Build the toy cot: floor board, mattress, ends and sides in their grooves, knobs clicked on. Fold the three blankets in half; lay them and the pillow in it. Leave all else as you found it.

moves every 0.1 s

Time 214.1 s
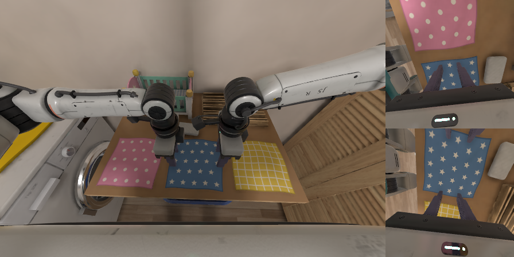C552 R523608300500600500504500600046e594518293 L481613302500600500506500600045e407545295 E500552

R500526499 L500513500
R500519500 L500509500
R500513500 L500506500
R500506500
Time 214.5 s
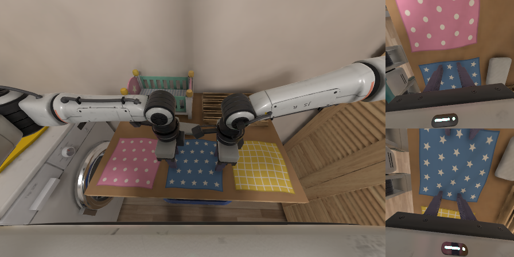C552 R523617299500600500506500600046e593523295 L482617302500600500506500600045e407547295 E500552

Re499497500
hold
hold
hold
R500500501 L500501500
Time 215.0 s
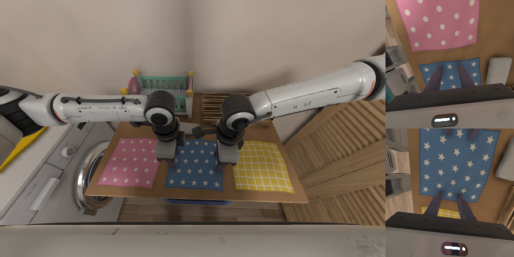C552 R523617299500600500506500600046e593522295 L482617302500600500506500600045e407547295 E500552

R500501501 L500502500
R500502500
L500501500
R500501500 L500502500
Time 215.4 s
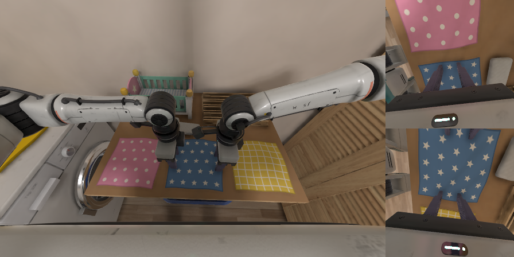C552 R523618299500600500506500600046e593523295 L482618302500600500506500600045e407547295 E500552

R500502500
L500501500
R500502500 L500502500
hold
R500503500
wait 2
R500502500500500500490 L500502500500500500493
R500502500500500500490 L500503500
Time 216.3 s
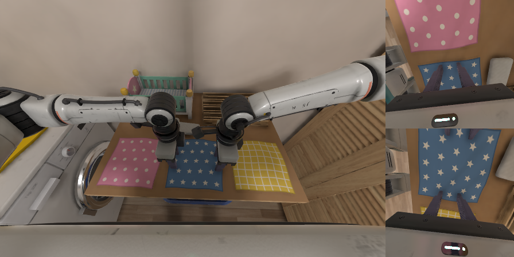C552 R523618300500600500506500600046e593523295 L482618302500600500506500600045e407547295 E500552

R500503500500500500490
R500502500500500500490 L500502500
R500502500500500500503
hold
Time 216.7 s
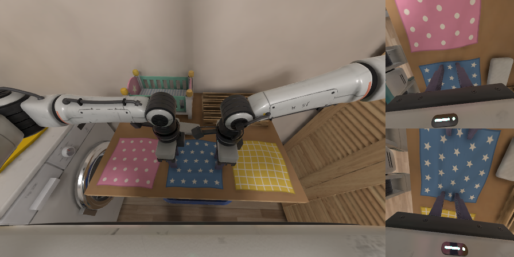C552 R523618299500600500506500600031e592523295 L482618302500600500506500600038e407547295 E500552

hold
hold
hold
hold
R500503500500500500492 L500503501500500500494
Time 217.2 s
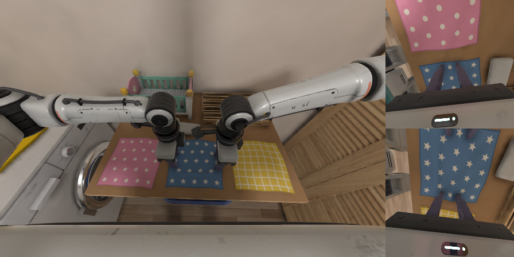C552 R523618300500600500506500600039e592523295 L482618302500600500506500600038e407547295 E500552

hold
hold
L500502500
hold
